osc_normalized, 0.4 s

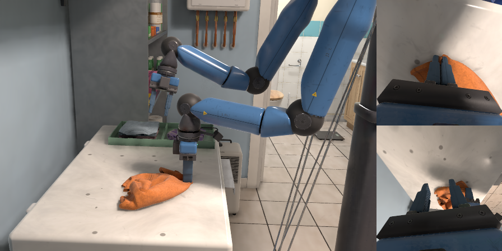R 573 -112 172, 17 31 -94, -98 -8 -20, 43. L 462 79 16, 0 0 -100, 0 100 0, 7. Base. Camera 433 1150 502, 3 -96 -29, -100 -4 2

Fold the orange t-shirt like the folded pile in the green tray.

[0.000, 0.000, 0.000, 0.000, 0.000, 0.000, 0.09, 0.036, 0.037, 0.185, -0.005, 0.000, 0.104, 0.91, 0.000, 0.000, 0.000]
